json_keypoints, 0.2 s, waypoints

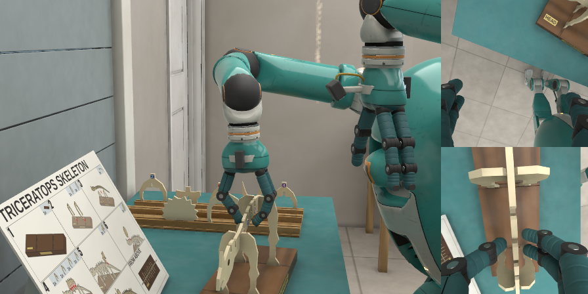R 447 37 153, -5 3 -100, -89 44 6, 19, tips 0 -19 145, 12 17 146, -12 18 146. L 312 297 299, -1 -1 -100, 0 -100 1, 126, tips 0 75 145, 12 -74 147, -12 -74 147. Base. Camera 689 1082 485, -18 -97 -18, -98 18 0
{"right": {"points": [452.9, 33.2, 273.1, 464.1, 28.4, 152.1, 429.0, 45.9, 154.5], "thumb": [0.0, -18.7, 144.9], "index": [11.5, 17.2, 146.1], "middle": [-11.5, 18.1, 146.4]}, "left": {"points": [312.7, 298.1, 419.1, 312.0, 224.0, 299.7, 311.9, 370.1, 298.5], "thumb": [0.0, 75.1, 145.4], "index": [11.5, -74.1, 146.5], "middle": [-11.5, -74.1, 146.5]}, "base": [0.0, 0.0, 0.000]}

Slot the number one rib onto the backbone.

{"right": {"points": [453.0, 33.2, 273.7, 465.2, 27.9, 152.7, 428.2, 46.3, 155.2], "thumb": [0.0, -19.2, 145.1], "index": [11.5, 18.1, 146.1], "middle": [-11.5, 19.3, 146.4]}, "left": {"points": [312.8, 298.0, 419.0, 312.0, 224.0, 299.7, 311.9, 370.1, 298.4]}, "base": [-0.1, 0.1, 0.000]}
